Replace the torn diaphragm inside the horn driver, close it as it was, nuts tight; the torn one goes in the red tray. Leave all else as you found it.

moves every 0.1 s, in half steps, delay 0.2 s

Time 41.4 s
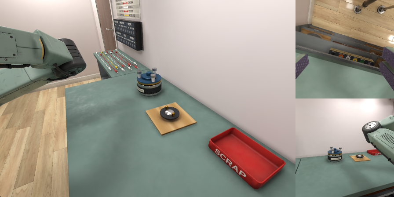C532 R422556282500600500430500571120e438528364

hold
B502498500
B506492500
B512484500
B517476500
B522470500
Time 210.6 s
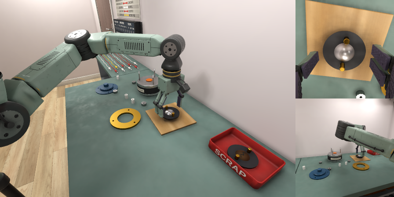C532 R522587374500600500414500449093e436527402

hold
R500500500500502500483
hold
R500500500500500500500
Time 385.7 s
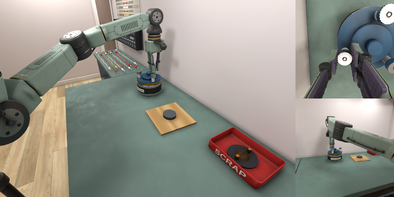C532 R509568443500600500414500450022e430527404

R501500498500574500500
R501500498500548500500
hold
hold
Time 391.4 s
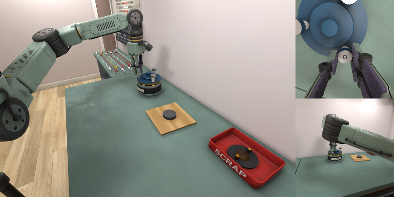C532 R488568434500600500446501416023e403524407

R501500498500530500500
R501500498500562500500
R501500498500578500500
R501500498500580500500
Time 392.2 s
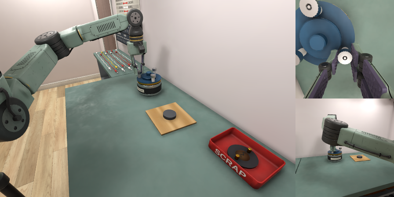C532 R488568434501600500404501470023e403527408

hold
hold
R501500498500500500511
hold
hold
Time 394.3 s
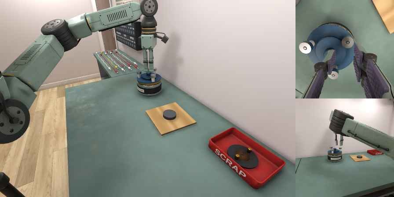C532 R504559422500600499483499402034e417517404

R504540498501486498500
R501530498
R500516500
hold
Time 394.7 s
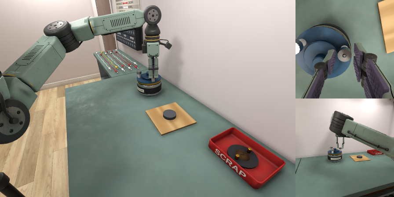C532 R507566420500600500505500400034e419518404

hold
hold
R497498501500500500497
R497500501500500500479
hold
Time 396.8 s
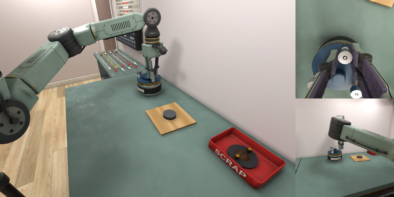C532 R507568420501600500421500439023e419524406

R496500499500522500500
R497500501500522500500
R497500501499522502500
R497500501499524502500
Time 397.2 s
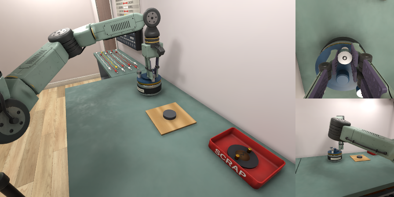C532 R507568420501600500411501454023e419525406

R497500501502522501500
R497500501502522501500
R500500500500494500500
hold
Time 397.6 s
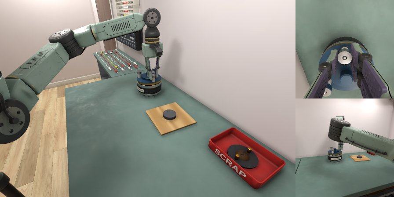C532 R507568420500600500405500467022e419526406

hold
hold
hold
R499500502500530500500
R499500502500560500500
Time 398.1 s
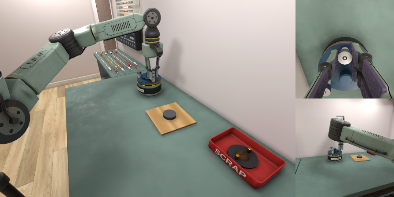C532 R507568420500600500407500464022e419526406

R500500500500576500500
R500500500501578498500
R499500497500580500500
R498500499500574500500
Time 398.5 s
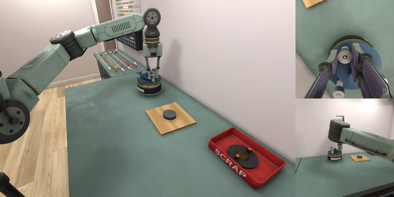C532 R507568420501600499400501504023e419527407

R498500499500548500500
hold
hold
hold
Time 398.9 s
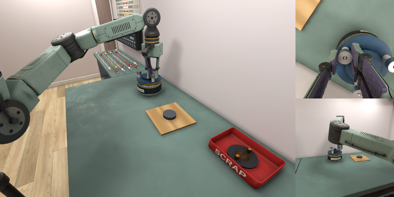C532 R506568420501600499411501545023e419529407

R502500501500500500511
hold
R500500500
hold
hold
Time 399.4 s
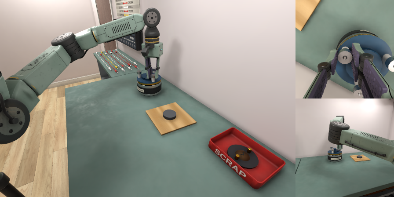C532 R507568420501600499411501545028e420529407

hold
R500488500
R500468500
R498452499502500501540
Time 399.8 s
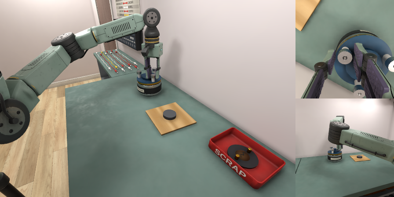C532 R506567420501600499411501545033e419529407

R497442498501500503540
R489440495499500502540
R475442491500500500540
R456450483500500500540
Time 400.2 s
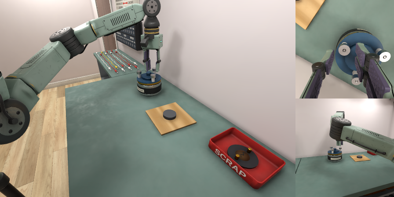C532 R506557420500600499411500545043e421524406

R438456474500500500535
R426462470
R419464466
R427470469
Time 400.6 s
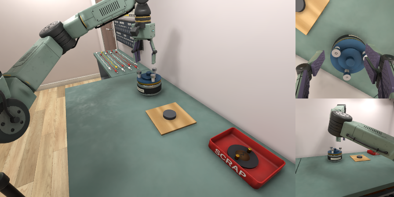C532 R496547416500600500411500545078e414519405

R448480477
R470490487
R489496495
hold
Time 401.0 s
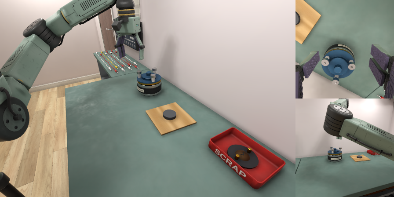C532 R482541410501600500411500545090e400517404

hold
R500502500
hold
hold
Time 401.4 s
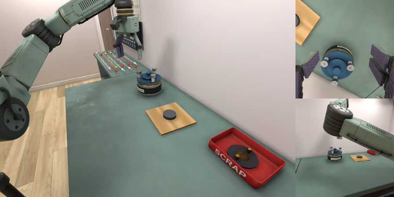C532 R482541410500600500411500545090e399516404

hold
hold
hold
hold
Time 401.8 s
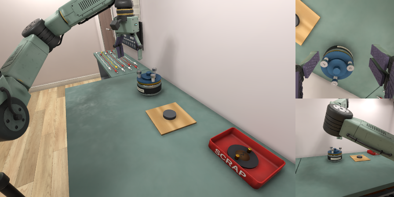C532 R481541410500600500411500545090e399517404

hold
hold
hold
hold
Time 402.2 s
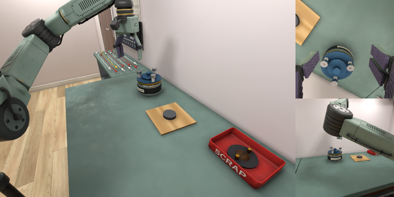C532 R481541410500600500411500545090e399517404

done
